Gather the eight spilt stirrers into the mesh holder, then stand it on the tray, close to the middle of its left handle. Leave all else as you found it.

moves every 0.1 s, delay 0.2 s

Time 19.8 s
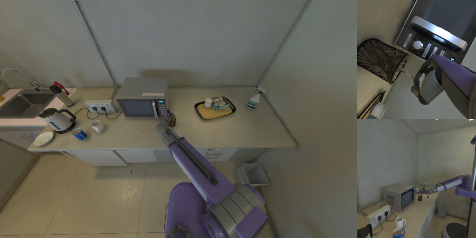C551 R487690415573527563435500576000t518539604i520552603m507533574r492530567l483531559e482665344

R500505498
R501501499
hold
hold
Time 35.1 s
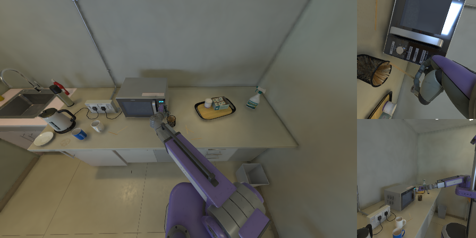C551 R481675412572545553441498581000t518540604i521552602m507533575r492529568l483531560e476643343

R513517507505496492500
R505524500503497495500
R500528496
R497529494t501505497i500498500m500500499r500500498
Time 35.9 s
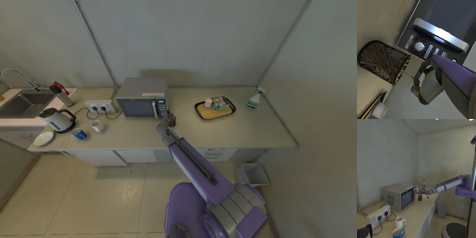C551 R487691415573527562435501576000t518540604i521553603m507533574r492529567l483531560e482664344

hold
R501501499
hold
hold
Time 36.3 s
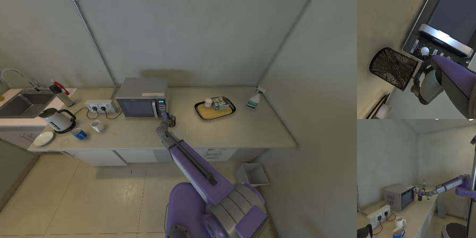C551 R486695414573528562435501576000t518540604i521553603m507533574r492529567l483531560e481667343

hold
hold
Ri500497498
Rt501502499i500498499r500500499
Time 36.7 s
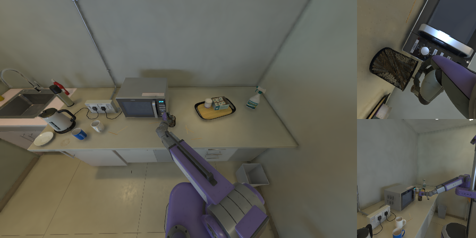C551 R486695414573528562435501576000t518540604i521553603m507533574r492529567l483531560e481667343

Rt500501500i501500500r500500501
Rt500499500i500501500r499500500
Ri500502501m500500501r500500501
Rt500495501i499506501m500501506r500500503l500500505
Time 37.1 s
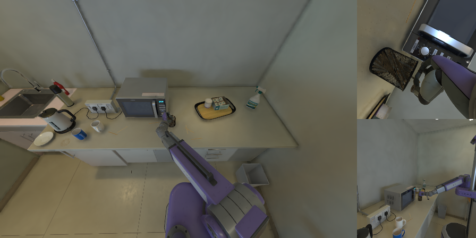C551 R486695414573528562435501576000t518540604i521553603m507533574r492529568l483531560e481667343

Rt500492500i498509502m499502509r500500505l500501506
Rt500492500i498509502m499503509r499500505l500501504
Ri498506501m499503507r499501503l500500502
Rt500499500m500501503r499501503l500501502
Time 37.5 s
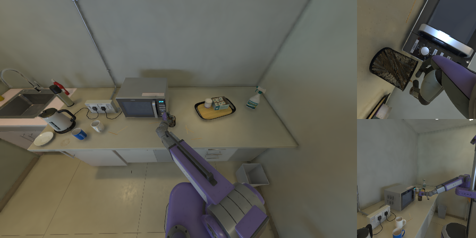C551 R486695414573528562435501576000t518534604i520560604m506534581r492529572l483531564e481667343

Rt500501500m500501502l500501502
R499497498m500500502r500501503l500501502
R495494496498498501500r500501502l500501502
R486491491494496503500l500501502
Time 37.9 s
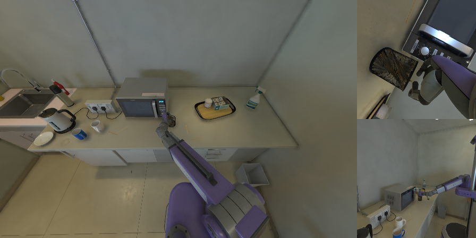C551 R486695414573528562435501576003t518532604i518564605m506536585r491530576l482532566e481667343

R476490485490494504500l500500504
R465494482488492505500l500500503
R457504481486490505500l500500501
R453513484484489506500l500500501
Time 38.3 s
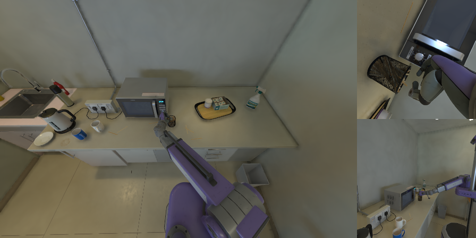C551 R476692409567538564429506570003t518532604i518564605m506536587r491531578l482532570e478659340

R451520488483489506500
R453523497484490506500
R454525506484489506500
R459525515484490506500
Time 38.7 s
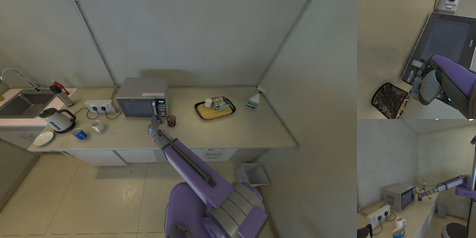C551 R459699405556554563420514559003t518532604i518564605m506536587r491531578l482532570e471657340

R465522522485490506500
R474517523488492505500
R483511520492494504500
R492505512495497503500
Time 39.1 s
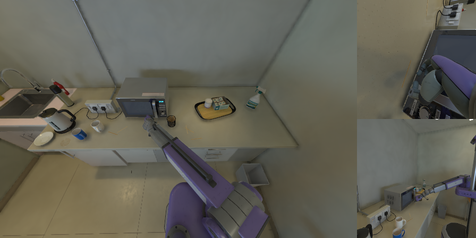C551 R443709411544570557412518544003t518532604i518564605m506536587r491531578l482532570e462658351

hold
hold
hold
R501502500t500503500i500496499
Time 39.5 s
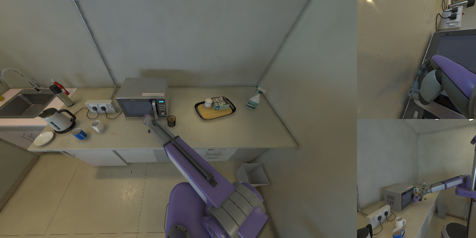C551 R439711415539575554410518540003t518532604i518564605m506536587r491531578l482532570e460659360

R501505500t500505500i501495499
R501509500i501495499
R501512499500499500500i501495499
R501513499i501495499
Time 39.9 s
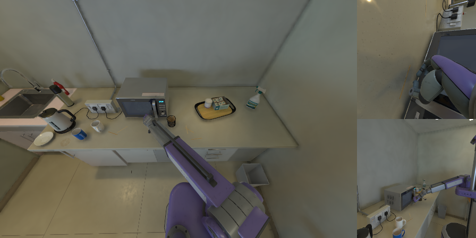C551 R439713415539575554410518540000t518536604i519560604m506536587r491531578l482532570e460661360

R501513499t500501500i500495499
R501510500t500502500i500496499
R501507500t500503500
Rt500504500
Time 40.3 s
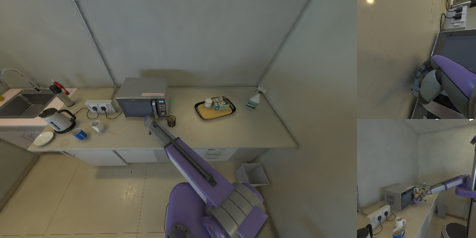C551 R439718415539575554410518539000t518538604i519555603m506536587r491531578l482532570e460665360

R501504499
Rt500503500
Rt501503500
hold
Rt501503500
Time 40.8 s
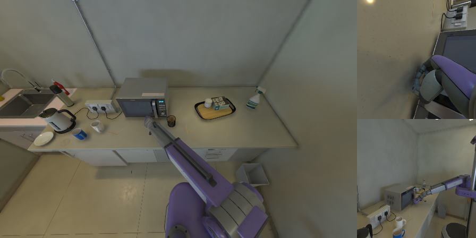C551 R439719415538575554410518539000t516541604i520553602m506536587r491531578l482532570e460666361

Rt501500499i500499500m500500499
R501503497t501502498i500497499m500499497r500499496l501500497
R501504493m500498496l502499496
R500503486m500498496r500499496
R500503479501500499500m500498496r500499496l501499496
R499503474m500498496r500499496l501499496
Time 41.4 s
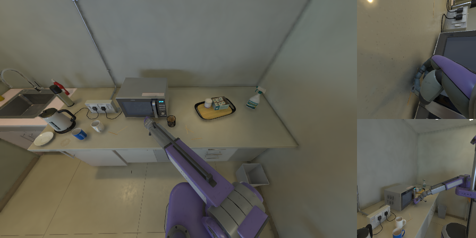C551 R439719413538575554410518539000t516540603i520551601m506534583r491530575l483531567e460666359

R499504472m501499496r500499496
R498503473m500499496r500499496l501500497
R499502475r500499496
R499497479t502503499m500500497r500500496
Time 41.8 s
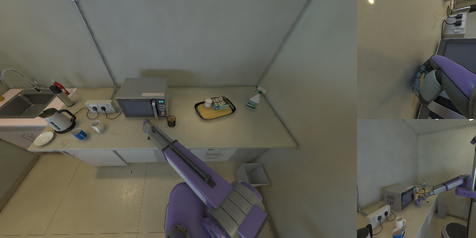C551 R438720403539574555410518539000t516540603i520551601m507532578r492529571l483530562e459666349

R500489487
R500483494t501504498i500498499m500500498r500500497l500501500
R501483498m500500498r500500497
R501489499
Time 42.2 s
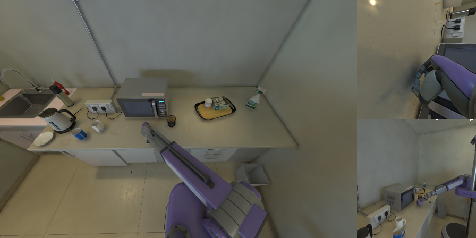C551 R437717397539574555410519539000t517540604i520551602m507532576r492529569l483531560e460665344

R501494500l501500500
hold
hold
Rt501502499i500499500r500501499l501500501
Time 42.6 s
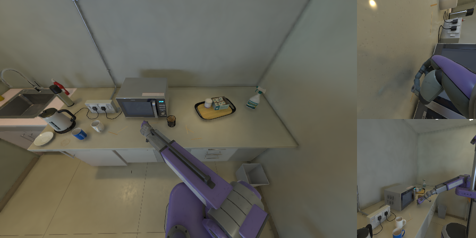C551 R437713397539574555410519539000t517541604i520551601m507533574r492529567l483531560e460661344

R501499499500501500500m500501501r500501500l500500502
R501498499499502501500t501500500i500502501m500501503r500501502
R502496500498504502500t500495500i499508502m500500506r499502505l500499506
R504493500497508504500t500492500i499512502m499503510r499502506l500501506
R505491500495512506500t500492501i498510502r499502505l500501505
R507490499494515508500m500503506r500501503l500501503
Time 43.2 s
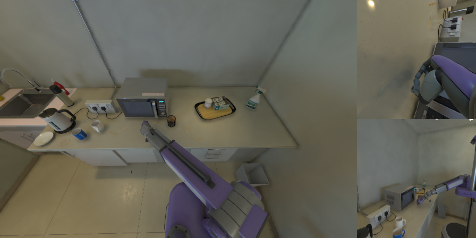C551 R438713397540576552411518542000t517538604i520556603m507533579r492530571l483530563e459659344

R508490500493516509500t500498500m500501503r500500502l500501502
R509489500493517509500l500501502
R510490500492517509500r500500501l500501502
R511491499493517509500r500500501l500501502
